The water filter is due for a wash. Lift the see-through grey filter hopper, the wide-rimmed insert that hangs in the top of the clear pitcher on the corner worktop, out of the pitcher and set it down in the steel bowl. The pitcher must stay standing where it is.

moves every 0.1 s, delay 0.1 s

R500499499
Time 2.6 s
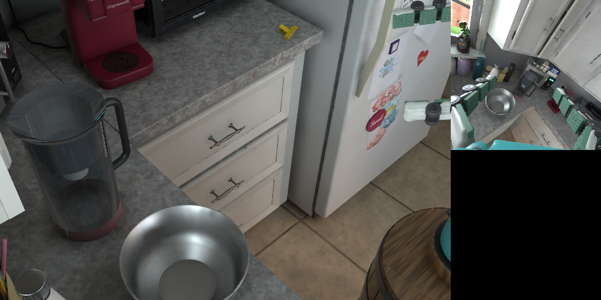C544 R548586377403520512506471595116

R497501501498501499500
R492504504494502497493
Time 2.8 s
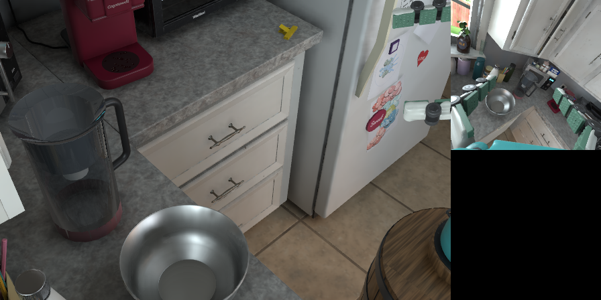C544 R547586377403520512506471596116

R485508508490503496500
R480511511486504495484
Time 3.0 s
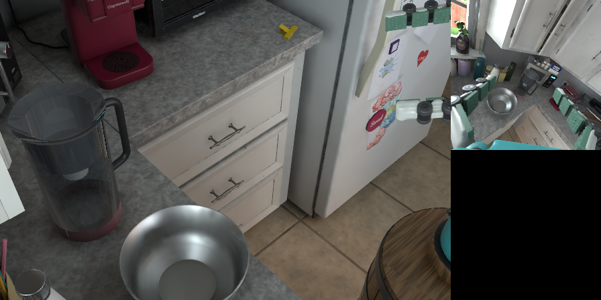C544 R545587379404524513507476597116

R477513513484505494500
R475514513483506493478
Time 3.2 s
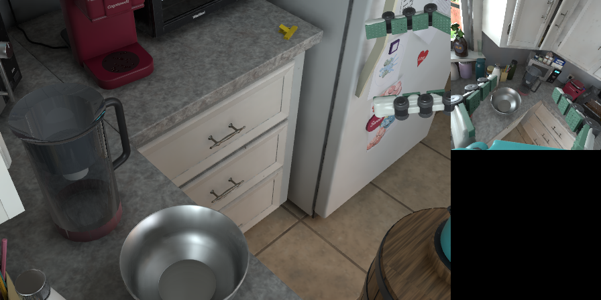C544 R540590382405529513510487599109

R475514513483507494500
R475514513484507495490
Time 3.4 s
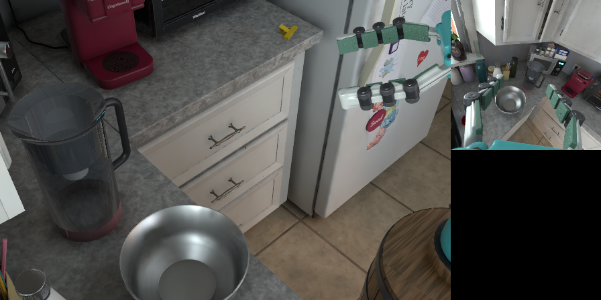C544 R534593385407535513514500599091

R475514513484507495500
R474513513483508495486
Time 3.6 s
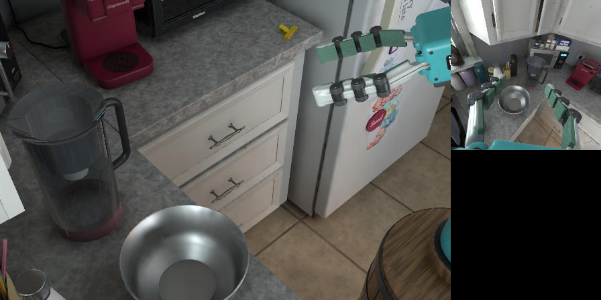C544 R529597388409540513519511598082

R474514513484509496500
R474514513484509497487
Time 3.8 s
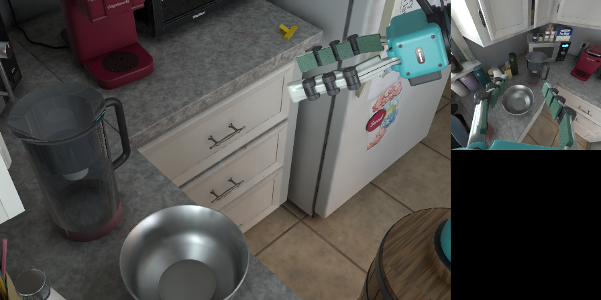C544 R523600391412545513526523594073

R474514513484509497500
R474514513484510498486
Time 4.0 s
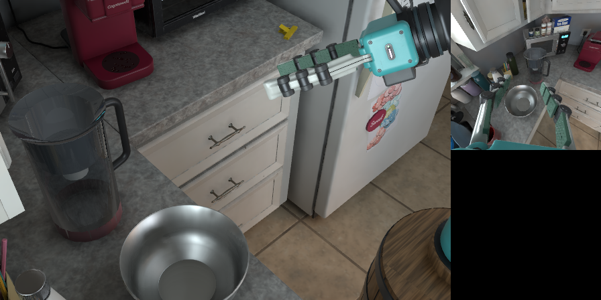C544 R517603394413548514533533588064

R474515513485510499500
R473515513485510499486
